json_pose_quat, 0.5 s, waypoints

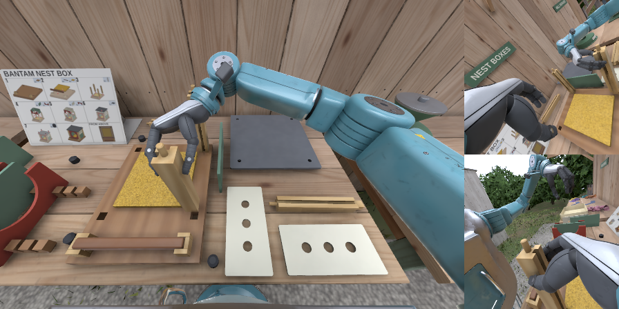R 333 113 257, -82 -4 -57, -4 100 -1, 29, tips 15 23 124, 23 68 126, 7 66 126. L 355 400 373, 21 -14 -97, -80 55 -25, 50, tips 15 -14 124, 24 -79 125, 7 -80 125. Base. Head 0 48. Camera 153 0 495, 67 0 -74, 0 -100 0
{"right": {"position": [0.333, 0.113, 0.257], "rotation": [0.466, 0.015, -0.885, 0.012], "gripper": 0.029, "thumb": [0.015, 0.023, 0.124], "index": [0.023, 0.068, 0.126], "middle": [0.007, 0.066, 0.126]}, "left": {"position": [0.355, 0.400, 0.373], "rotation": [0.060, -0.461, 0.879, -0.109], "gripper": 0.050, "thumb": [0.015, -0.014, 0.124], "index": [0.024, -0.079, 0.125], "middle": [0.007, -0.080, 0.125]}, "base": [0.000, 0.000, 0.000], "head": [0.001, 0.838]}

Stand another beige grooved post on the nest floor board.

{"right": {"position": [0.332, 0.113, 0.255], "rotation": [0.502, 0.014, -0.865, 0.016], "gripper": 0.014, "thumb": [0.018, 0.047, 0.117], "index": [0.022, 0.055, 0.122], "middle": [0.006, 0.055, 0.121]}}
